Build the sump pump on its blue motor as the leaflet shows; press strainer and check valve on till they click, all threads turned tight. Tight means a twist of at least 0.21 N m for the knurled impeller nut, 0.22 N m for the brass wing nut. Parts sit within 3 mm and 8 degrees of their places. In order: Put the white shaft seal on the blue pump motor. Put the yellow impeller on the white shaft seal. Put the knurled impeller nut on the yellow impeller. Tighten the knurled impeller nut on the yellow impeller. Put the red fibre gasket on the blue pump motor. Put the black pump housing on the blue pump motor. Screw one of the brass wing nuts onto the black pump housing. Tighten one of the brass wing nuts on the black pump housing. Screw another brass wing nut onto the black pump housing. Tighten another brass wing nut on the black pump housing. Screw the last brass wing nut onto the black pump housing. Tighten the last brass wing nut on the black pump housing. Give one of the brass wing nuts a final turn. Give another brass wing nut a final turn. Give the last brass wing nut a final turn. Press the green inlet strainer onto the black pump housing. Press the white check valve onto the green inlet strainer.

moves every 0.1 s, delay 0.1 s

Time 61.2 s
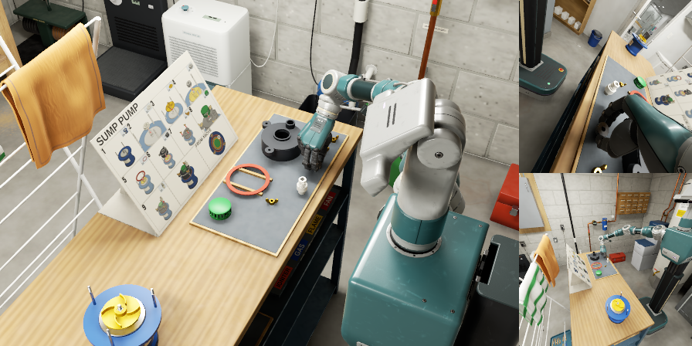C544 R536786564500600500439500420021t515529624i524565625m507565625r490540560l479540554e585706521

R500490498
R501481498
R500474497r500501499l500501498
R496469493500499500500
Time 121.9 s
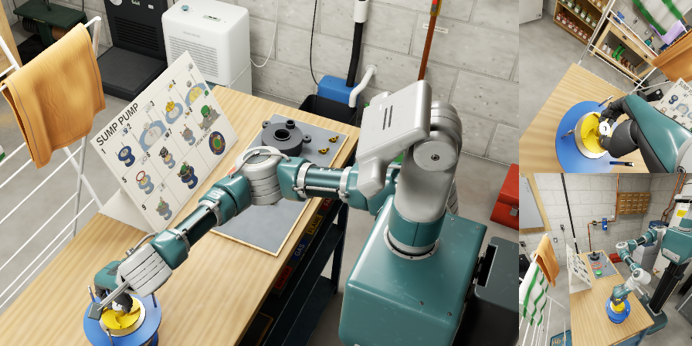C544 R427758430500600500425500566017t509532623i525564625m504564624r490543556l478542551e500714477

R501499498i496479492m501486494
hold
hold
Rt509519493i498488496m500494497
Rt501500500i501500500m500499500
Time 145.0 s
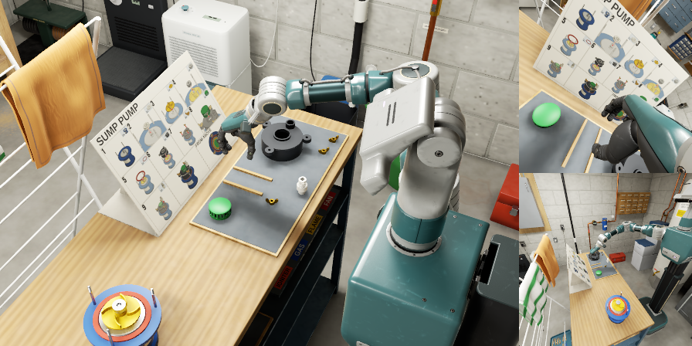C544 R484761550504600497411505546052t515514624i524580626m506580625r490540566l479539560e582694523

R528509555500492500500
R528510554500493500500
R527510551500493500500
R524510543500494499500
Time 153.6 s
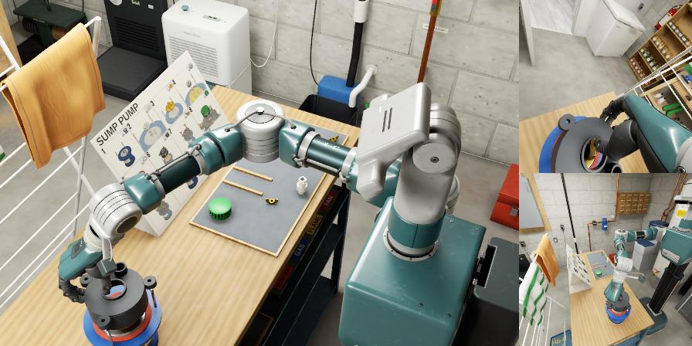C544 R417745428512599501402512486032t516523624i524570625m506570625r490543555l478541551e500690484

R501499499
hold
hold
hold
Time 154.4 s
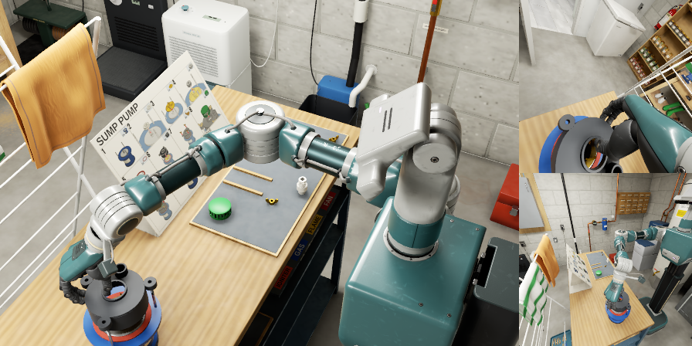C544 R417745428512599500402512486032t515523624i524570625m506570625r490543555l478541551e500691484

hold
R500500499
R500500499501500500500
R501501498502500501500
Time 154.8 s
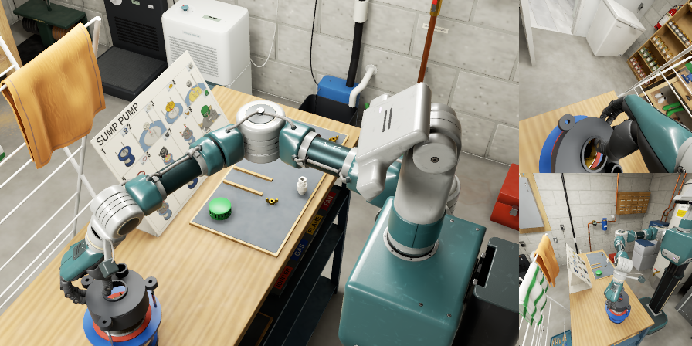C544 R417746429512599501402512486032t515523624i524570625m506570625r490543555l478541551e500691484

R501501498502499502500
R501502498502499502500
R501503499502499502500
R501504498502500501500
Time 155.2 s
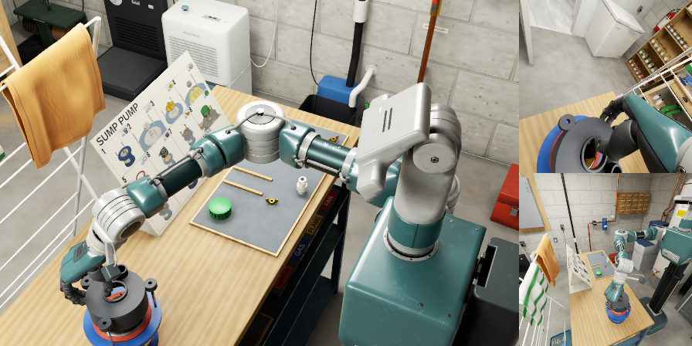C544 R417746429509600503402510485032t515523624i524570625m506570625r490543555l478541551e500691484

R501504499502500501500
R501505499
R501507499
R501508499
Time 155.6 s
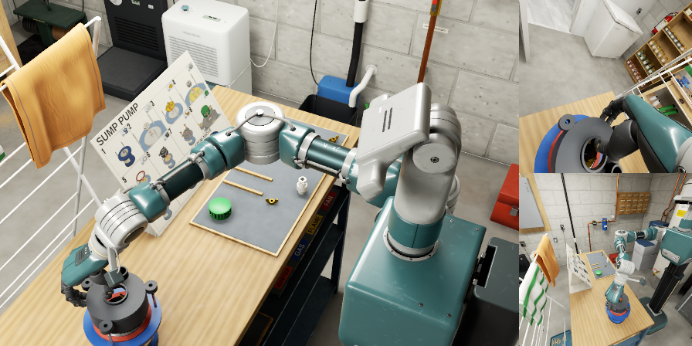C544 R417748429508600505401508485032t515523624i524570625m506570625r490543555l478541551e500692484

R500509499
R500509499
R501509499
R501506499
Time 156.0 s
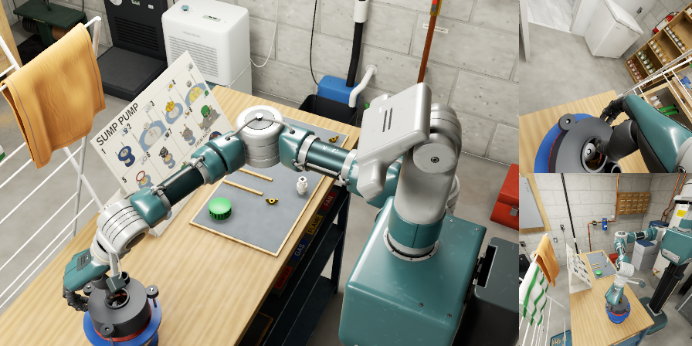C544 R417752429508600505401508485032t515523624i524570625m506570625r490543555l478541551e500694484

R501504499
hold
hold
hold
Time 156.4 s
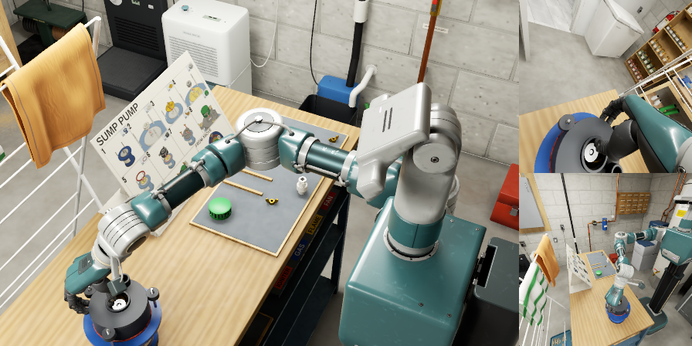C544 R417755429508600505401508485032t515523624i524570625m506570625r490543555l478541551e500695484

R500500499t500508498i499495499m500496499
Rt501500500i500499500m500499500
Rt500499500i500501500m500501500
R501500499t500499500i500502500m500502500
Rt500499500i500503500m500503500
Rt500498500i500503500m500503500
Rt499494500i500506500m500507500r500498504l500500502
Rl500499503
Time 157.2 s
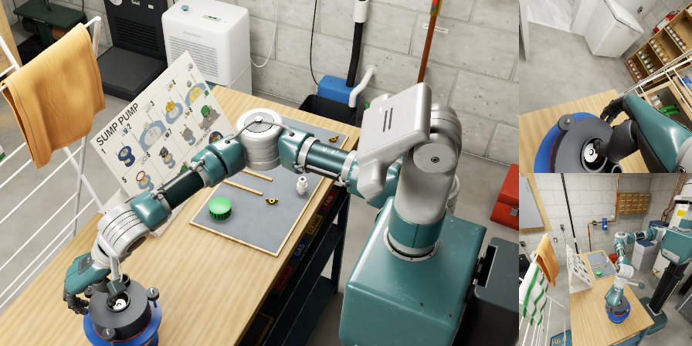C544 R417755429508600505401509485042t515518624i524575625m506575625r490543556l478541551e500695484

Rt500497500r500498507l501498506
Rt500499500r500500504
R501498498r500500504l500500503
R501495499499500501500l500500502
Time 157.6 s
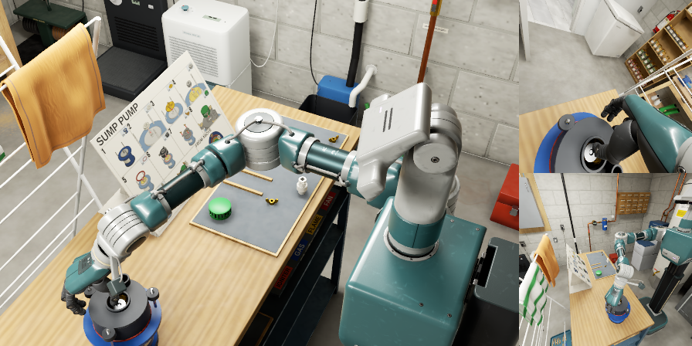C544 R417755429508600505401509485049t515515624i524578625m506579625r490541563l479539557e500695484

R501490499499500502500r500500502
R501485500498500504500
R501481499498500504500r500499501l501500501
R502479499498500504500r500499501e504490507
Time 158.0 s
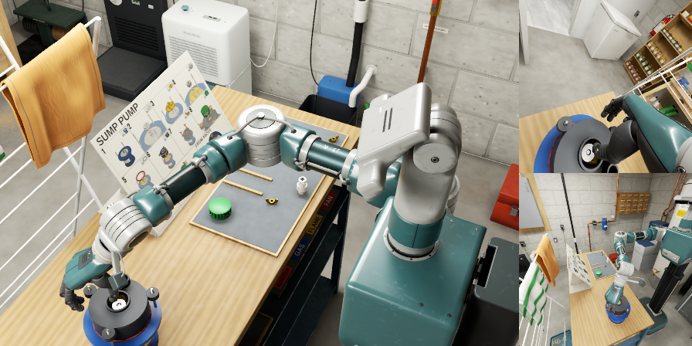C544 R417750429504600503401505485049t515515624i524578625m506579625r490541565l478539558e501694485

R502482499498500504500
R501487499r500500501
R501493499499499501500
R500497498
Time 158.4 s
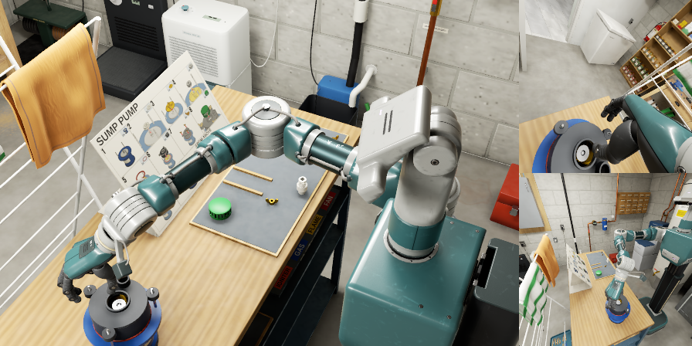C544 R417744429500600500401500485049t515515624i524578625m506579625r490540566l479540559e502691488

hold
hold
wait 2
R501499499t500497501i499505501m500496498
Rt500489501i496513501m499480488
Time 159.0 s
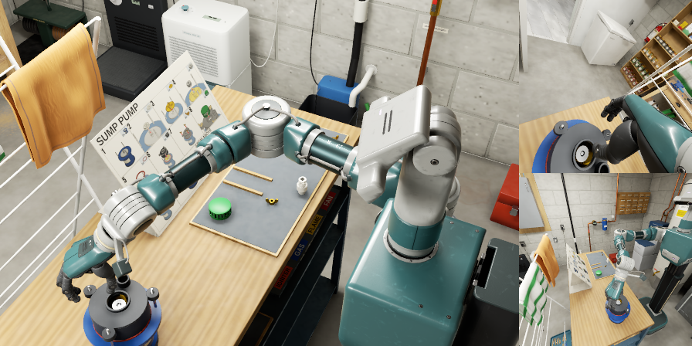C544 R417744429500600500401500484049t515515624i524579625m506579625r490540566l479540559e502691488

Rt500480500i494521500m499468469
Rt500478498i494521497m500472461
Rt500484498i495513497m501486468
Rm501497481
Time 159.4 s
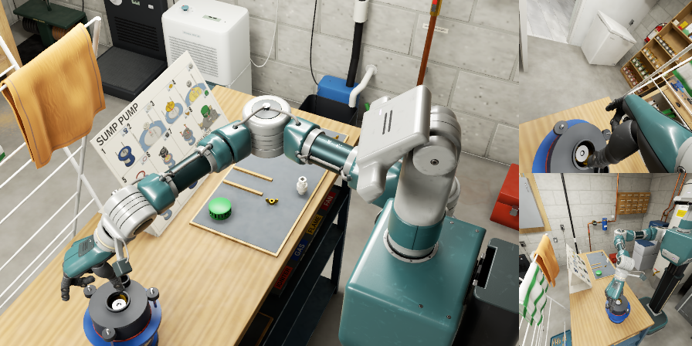C544 R417744429500600500401500484066t515493624i518602625m505545588r490540566l479540559e503691488

Rm501499491
Rm500500496
Rm500500498
hold
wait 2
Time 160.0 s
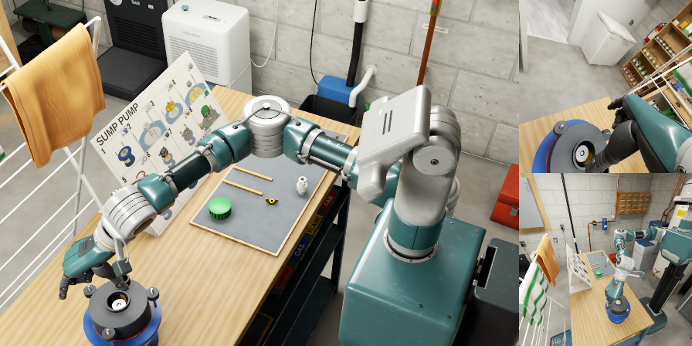C544 R417744429500600500401500484072t515488623i516606624m506543574r490540566l479540559e503691488

hold
R505500504500499500500t500508502i499491502
R511500510500496500500t500514502i499485502
R520500521500492500500t500515501i500484501
R528499530500488500500t500511500i500489500
R536499541500485500500t500509500i500489500e539502540
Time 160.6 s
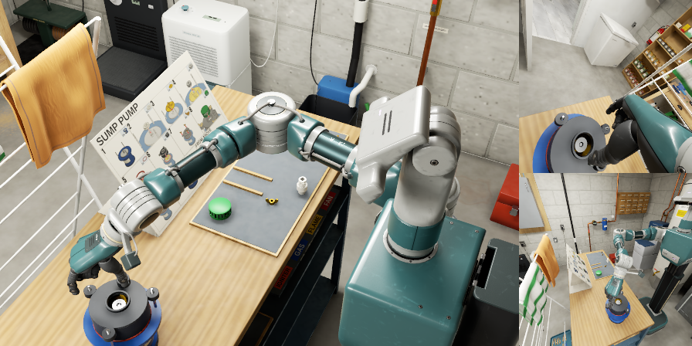C544 R421744433500600500402500479051t515501625i515591626m506543574r490540566l479540559e506691493

R541500546500483500500t500511500i500488500e546502541
R543502548500482500500t500511500i500489500e552505539
R544505547500482499500t500509500i500488500e550509532
R543510546500482499500t500509500i500495500e550512527
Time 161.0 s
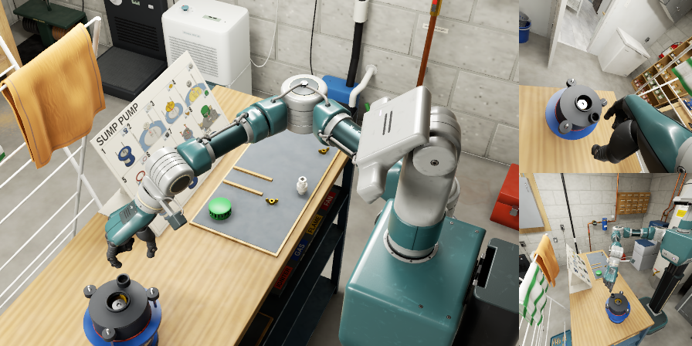C544 R436744451499600500409499458031t515514625i515577626m506543574r490540566l479540559e524692509

R542515546500481499500t500509500i500494500e548512522
R541519546500481500500t500500499
R541521545500481500500t501505498i501489498m500500499r500500499l500500499
R541523545500481499500t500504500i500498500m500501500r500499500l500499500
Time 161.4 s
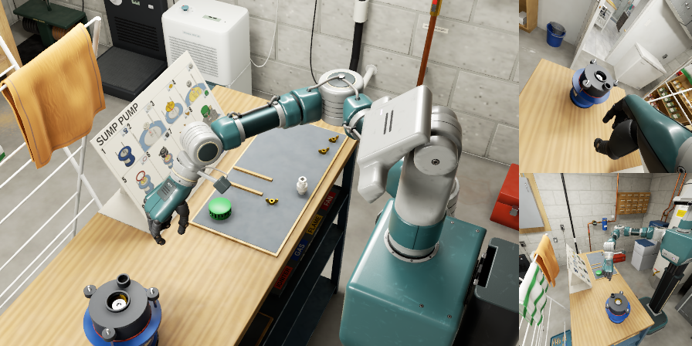C544 R454750472499600500425499434019t515522624i515568626m506543574r490540566l479540559e549699520

R541524545500481499500t500507499i500495499m500500499r500500499
R540524545500481500500t499499501i499503501m500500501r500500501l500500501e531509504
R540524544500481500500t499500500i499500500e529505503
R541523544500481500500i500503500
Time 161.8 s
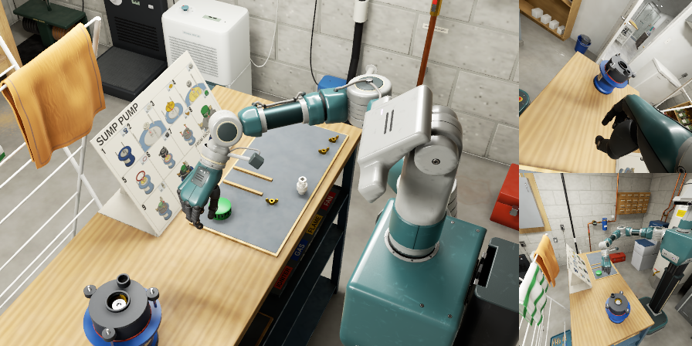C544 R470760491499600500444500417013t515526624i515565625m506543574r490540566l479539560e562702523

R541524544500482500500t500501500
R541523545501482500500
R541523545501481500500
R540523544501481499500e507503499
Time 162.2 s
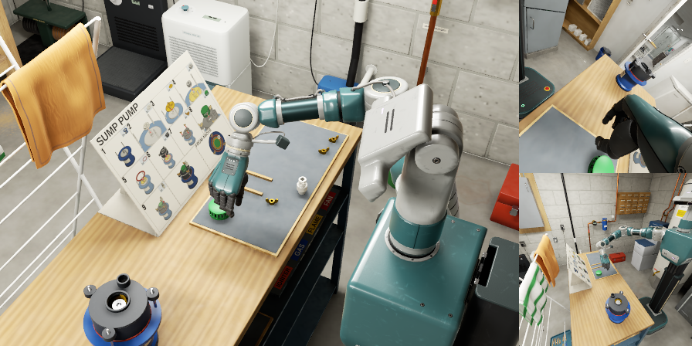C544 R484768507499600500463499407013t515526624i515567625m506544574r490540567l479539560e569705523

R539523542500482499500e503503499
R533521536500485500500e497504500
R527519529500488500500
R518514518501491500500
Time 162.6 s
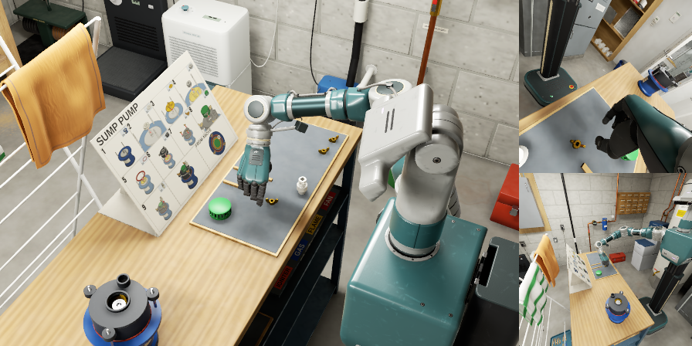C544 R499777524499600499486499401013t515527624i515567625m506544574r490540567l479539560e571706523

R511510510
R504504503501498500500
R502501500
hold
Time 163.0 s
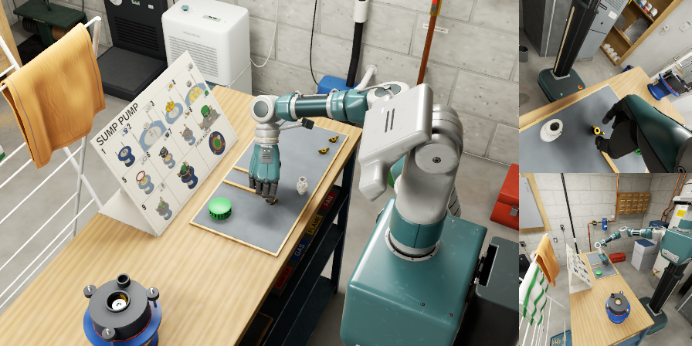C544 R504782530499600500494500400013t515527624i515567625m506544574r490540567l479539560e571707522

hold
R500500499
R500502498
R501505498
R501507498
